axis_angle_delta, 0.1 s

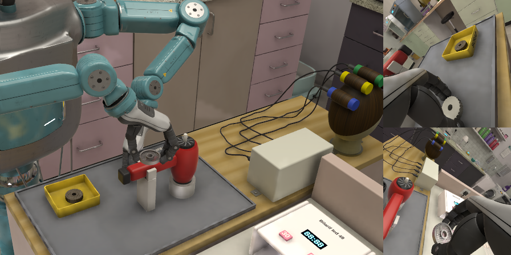R 586 17 246, 0 0 -100, 64 77 0, 38, tips 15 19 124, 21 72 125, 5 72 125. L 376 155 25, 0 0 -100, -58 82 0, 51, tips 15 -13 125, 21 -79 125, 4 -79 125. Base. Camera 1184 -571 855, -54 65 -54, 74 67 7

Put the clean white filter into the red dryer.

right position: 0.0 0.0 0.0; gripper: 2.3; thumb: 0.1 1.1 -0.2; index: 0.0 -0.7 -0.1; middle: -0.1 -0.3 0.0
left position: 0.0 0.0 -0.1; rotation: -0.60 -0.66 0.45 0.1; gripper: 2.9; thumb: 0.0 -1.1 0.0; index: 0.0 1.2 0.0; middle: 0.0 1.2 0.0
base: 0.0 0.0 0.0
